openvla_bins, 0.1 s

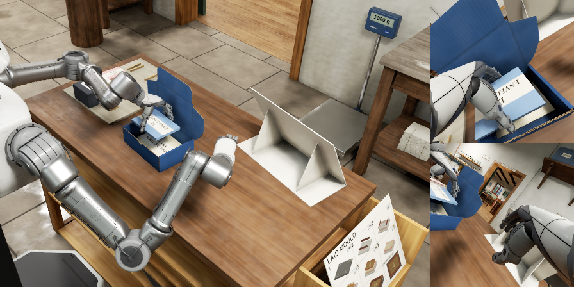R 27 44 1543, 8 32 94, 20 -93 30, 64, tips 12 11 134, 25 91 136, 6 91 136, -12 91 131. L -223 -75 1771, 0 81 59, -75 39 -54, 104, tips 8 12 132, 25 -114 134, 7 -114 134, -11 -114 131. Base. Camera 1189, 5 -78 -63

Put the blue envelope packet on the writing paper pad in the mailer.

128 128 128 128 128 128 158 128 128 128 128 128 128 128 128 128 128 128 128 128 132 130 128 128 128 235 128 128 128 128 128 128 128 129 128 128 128 128 128 128 128
